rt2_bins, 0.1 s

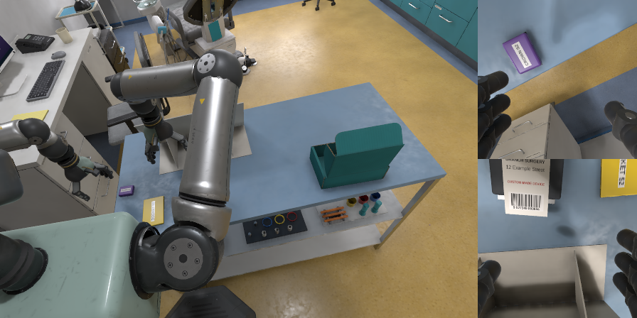R 524 -96 220, 0 0 -100, -6 100 0, 109, tips 0 -64 145, 23 62 147, 0 62 147, -23 62 147. L 493 213 141, 1 0 -100, -86 50 -1, 90, tips 0 55 145, 23 -53 146, 0 -53 147, -23 -53 147. Base. Camera -97 -362 893, 62 3 -78, -12 -98 -13

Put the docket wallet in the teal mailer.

0 128 128 128 128 128 128 34 128 128 128 128 128 128 128 128 128 128 128 128 130 124 127 128 128 135 75 128 127 128 128 128 128 128 128 128 128 128 128 128 128 128
